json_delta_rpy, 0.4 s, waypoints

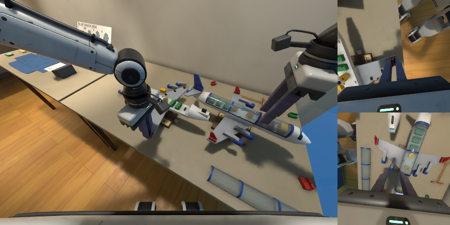R 382 -313 201, 0 0 -100, 87 -50 0, 45. L 373 79 102, 0 0 -100, -87 49 0, 13. Base. Head 0 49. Camera 147 0 476, 66 0 -75, 0 -100 0

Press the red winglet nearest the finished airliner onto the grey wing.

{"right": {"position": {"x": 0.6, "y": 0.0, "z": -0.6}, "rotation": {"roll": 0.0, "pitch": 0.1, "yaw": 0.0}}, "left": {"position": {"x": 0.2, "y": -0.1, "z": -14.2}, "rotation": {"roll": -0.5, "pitch": 0.1, "yaw": 0.0}, "grip": 0.00}, "head": {"pan": -0.1, "tilt": -0.1}}
